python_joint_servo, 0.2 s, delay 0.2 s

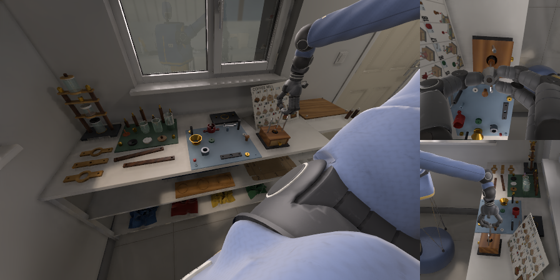R joints 17 128 -40 106 -62 28 -54, 388 -849 216, 0 -1 -100, -86 51 0, 22, tips 0 -24 159, 15 21 160, -15 20 160. Torso joints 585. Base. Camera 116 -64 629, 57 -48 -66, -65 -76 0
arm.servo_j([0.298, 2.228, -0.705, 1.853, -1.076, 0.495, -0.951])
arm.gripper.move(0.022)
arm.move_thumb(0.000, -0.024, 0.159)
arm.move_index(0.015, 0.021, 0.160)
arm.move_middle(-0.015, 0.020, 0.160)
torso.move(0.585)
base.move(0.000, 0.000, 0.000)

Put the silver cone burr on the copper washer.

arm.servo_j([0.308, 2.217, -0.718, 1.857, -1.063, 0.481, -0.946])
arm.gripper.move(0.007)
arm.move_thumb(0.000, -0.020, 0.157)
arm.move_index(0.015, 0.017, 0.158)
arm.move_middle(-0.015, 0.016, 0.157)
